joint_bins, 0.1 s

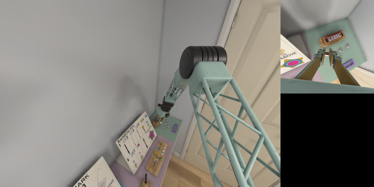R joints -31 51 94 13 15 -41, 845 506 130, 27 23 -94, 85 -51 12, 17. Torso joints 163. Base. Camera 57 260 863, 75 49 -45, 54 -84 0

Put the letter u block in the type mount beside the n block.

127 130 125 110 128 158 0 128 128 128 128
